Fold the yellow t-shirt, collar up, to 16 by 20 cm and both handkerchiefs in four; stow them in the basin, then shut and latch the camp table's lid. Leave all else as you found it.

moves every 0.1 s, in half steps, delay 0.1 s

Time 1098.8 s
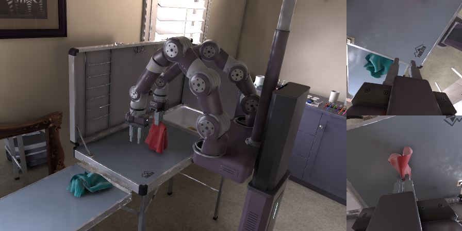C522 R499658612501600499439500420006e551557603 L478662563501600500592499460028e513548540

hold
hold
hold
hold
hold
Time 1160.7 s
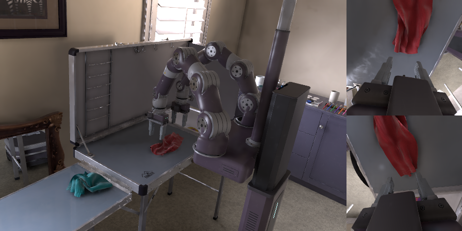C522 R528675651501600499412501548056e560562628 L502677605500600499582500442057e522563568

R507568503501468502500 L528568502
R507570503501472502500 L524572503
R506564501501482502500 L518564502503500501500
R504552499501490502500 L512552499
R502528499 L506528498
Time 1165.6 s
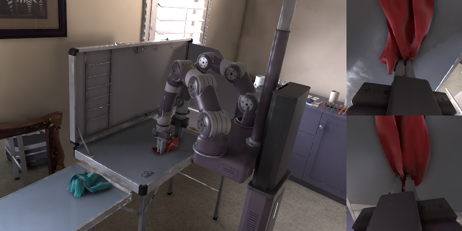C522 R529695652499600500404499528010e554576633 L507697606500600500582500442002e521577576

R503504498499500498495
R503504498500500500495
R502504499502500499495
hold
hold
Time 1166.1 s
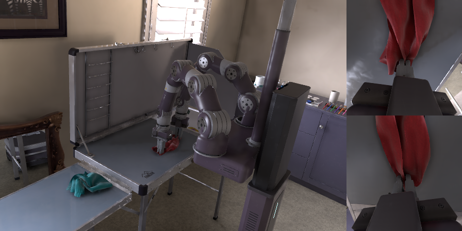C522 R529695652499600501404499528010e554576633 L507697606500600499582499442002e521577576

R502504496500500507500
R502504496503502515500
R503502498505502518500
R503502501505500518500
R503502501
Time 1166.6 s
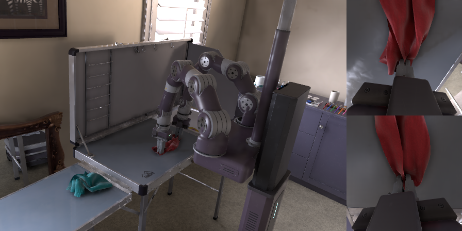C522 R529695652489599503405488528010e558575633 L507697606500600499582499442002e521577576

R502502499502500503500
hold
hold
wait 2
R502502499500500500510
R508502497500500500505
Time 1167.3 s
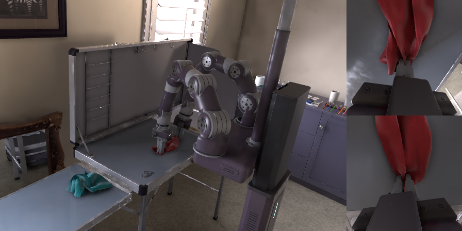C522 R529695652486599504405485528010e559574633 L507697606500600499582499442002e521577576

R514502495500500500512
R515500494
R517500493500500500522
R517500493
R518502495500500500516
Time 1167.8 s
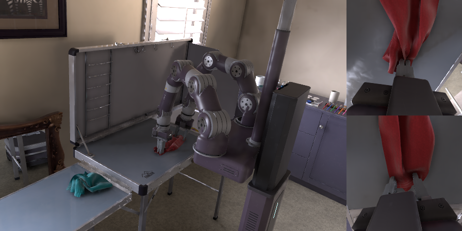C522 R532694651485599504405485528044e561574632 L507697606500600499582499442002e521577576

R517502496
R515504494500500500515
R515504494
R517506493
hold
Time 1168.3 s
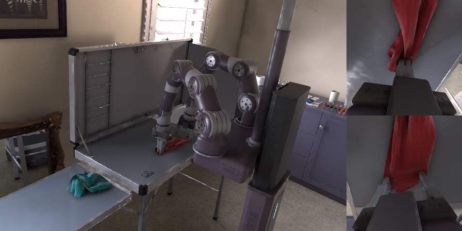C522 R536694650485599504405485528074e564573631 L507697606500600500582499442002e521578576

hold
R502504499
hold
R502502499
R502488499
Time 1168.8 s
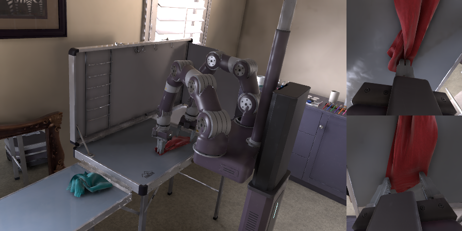C522 R537694649486599504405485528074e564573631 L507697606500600500582499442002e521578576

R500470500501500502492
R498458501501506497494
R502458496496510491491
R508464494494514487500
R513472494494516485493
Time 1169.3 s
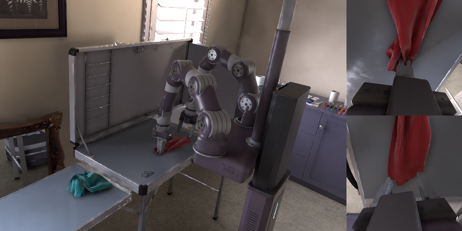C522 R538685649491600502407491535061e563563631 L507697606500600499582499442002e521577576

R515482494495514486500
R514490495496512488500
hold
hold
hold
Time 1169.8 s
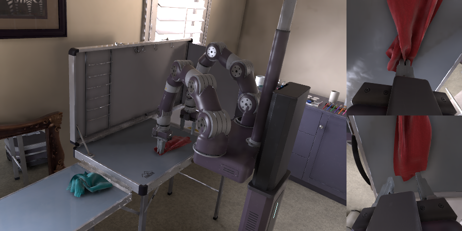C522 R540682648500600500409500542057e562562631 L507697606500600499582499442002e521577576

R506500508502500499486
R510502518502500499461
R510510525503500498500
R511520526505500497482
R509528520505500497500
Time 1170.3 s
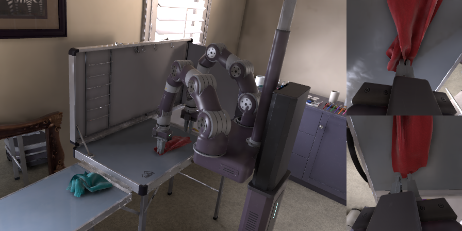C522 R543685654501600502410500543000e563564634 L507697606500600499582499442002e521577576

R505534511505500497500
R502538503
R502536499
R502522499
hold
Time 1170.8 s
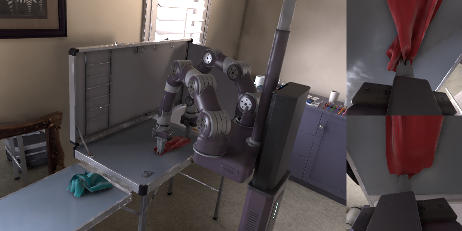C522 R543694655503600504410501543000e560572637 L507697606500600499582499442002e521577576

hold
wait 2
R499500498
R501502497
R502502499
R502502499
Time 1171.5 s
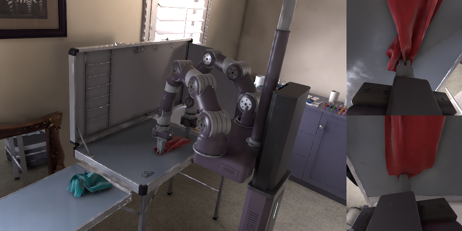C522 R544694655503600504410501543000e560572637 L507697606500600499582499442002e521577576

R499502498
R499502498
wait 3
R502500499
R500502500
R490504510
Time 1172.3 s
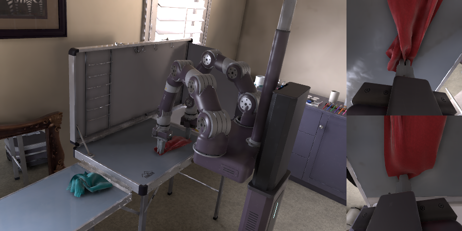C522 R543695656503600504410501543000e559573637 L507697606500600499582499442002e521577576

R480504521
R478502528
R478502528
R478502528
R476502529
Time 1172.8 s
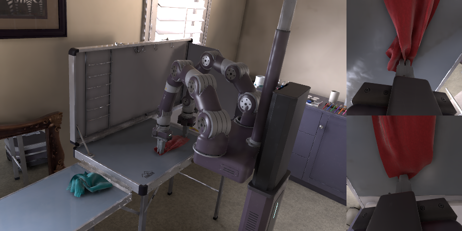C522 R538695662503600504410501543000e558576640 L507697606500600499582499442002e521577576

R476502529
R479502526
R487502516
hold
hold
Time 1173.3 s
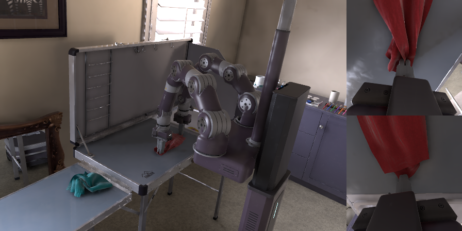C522 R533695668503600504410501543000e557578641 L507697606500600499582499442002e521577576

hold
R500480500500500500510
R501458497500502500519
R505452489500504500500
R510458476498506501513
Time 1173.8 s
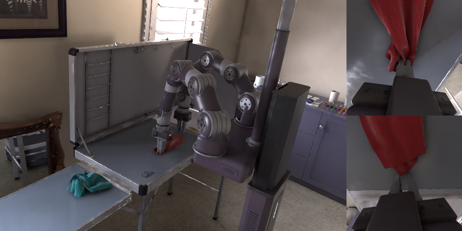C522 R534689667503600504410501544019e559573639 L507697606500600499582499442002e521577576

R520466452497508502500
R529474429495510503507
R531482425495508503500
R528490435497506502500
R516498460
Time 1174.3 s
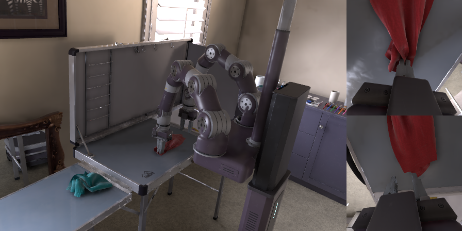C522 R540683651500600501413499550039e563563632 L507697606500600499582500442002e521577576

R506500484
hold
hold
R494500509499506498500
R485500520499514498500
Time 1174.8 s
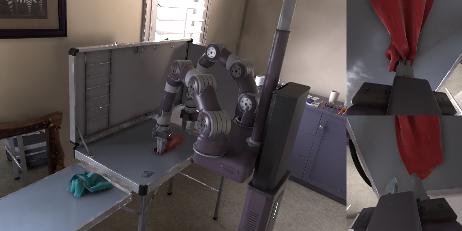C522 R541683650500600500415500552039e562563632 L507697606500600499582500442002e521577576

R479504526500520500500
R479508529500524500497
R480512528500526500500
R483516521501528502500
R489520512501526502500
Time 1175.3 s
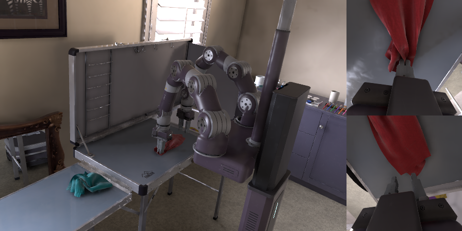C522 R535686657501600499429501570036e560568636 L507697606500600499582499442002e521577576

R495526506500520500500
R498534501500512500500
R502536499
R502522496
R501506497
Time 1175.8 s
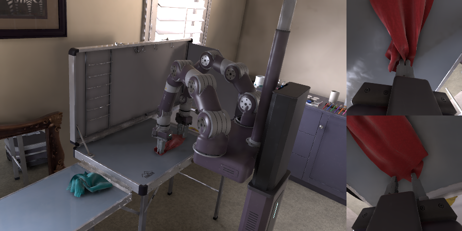C522 R534694659501600499436501577036e557575639 L507697606500600499582499442002e521577576

hold
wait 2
R499502498
R499504498
R502504499
R502504499
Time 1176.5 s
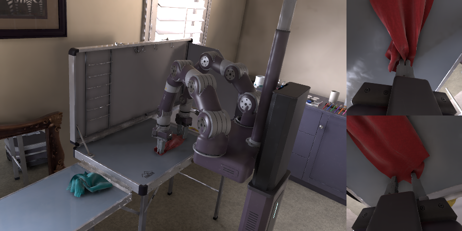C522 R534695658500600499436501577036e557576639 L507697606500600499582499442002e521577576

R501504497
R501504497
hold
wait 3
R502504496500500500509
R505504494
